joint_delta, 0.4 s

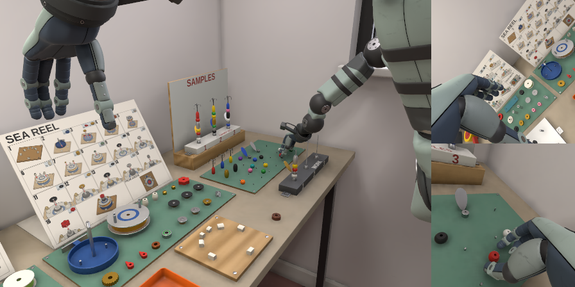R joints 117 37 20 94 30 26 30, 591 -378 802, 37 21 -90, 51 -86 1, 15, tips 12 20 105, 13 59 106, 5 37 62, -8 34 55. L joints 162 16 -65 68 -70 -44 6, 435 503 1198, -1 0 -100, -100 0 1, 81, tips 13 10 103, 18 -89 104, 3 -89 105, -11 -90 102. Torso joints 668. Base. Camera 107 697 1294, 56 -75 -36, -81 -59 -3

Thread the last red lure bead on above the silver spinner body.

R494498501498498503502493t500506500i500493500m500500500r500500500 B500500500
